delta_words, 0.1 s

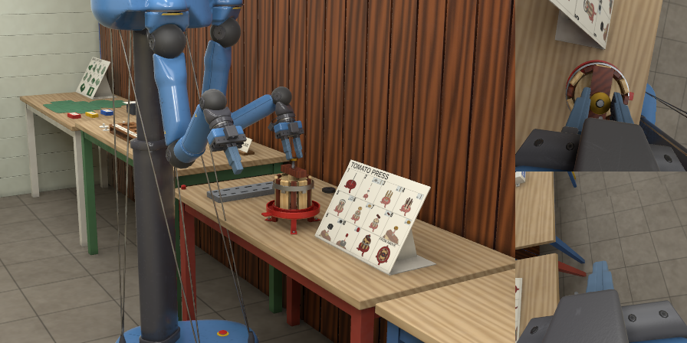R -58 529 2111, 33 75 -58, -88 0 -48, 0. L 131 647 2769, 20 91 -36, -87 0 -48, 33. Base. Camera 1673, 0 25 97, 100 0 0

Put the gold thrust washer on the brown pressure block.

R right 0 L down 4 tipaway 0 close 10 B500500500
